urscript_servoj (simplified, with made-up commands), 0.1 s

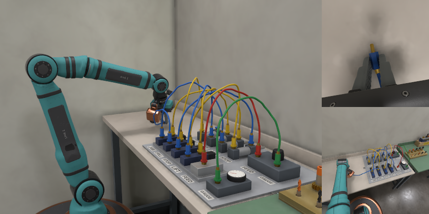R joints -27 -19 125 13 61 133, 435 241 32, 11 28 -95, 94 -35 1, 15. Camera 443 -1340 453, -2 98 -21, 100 1 -2
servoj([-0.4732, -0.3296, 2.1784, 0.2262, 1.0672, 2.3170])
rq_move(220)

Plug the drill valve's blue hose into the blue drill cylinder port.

servoj([-0.4859, -0.3029, 2.0571, 0.0580, 1.1926, 2.3042])
rq_move(255)
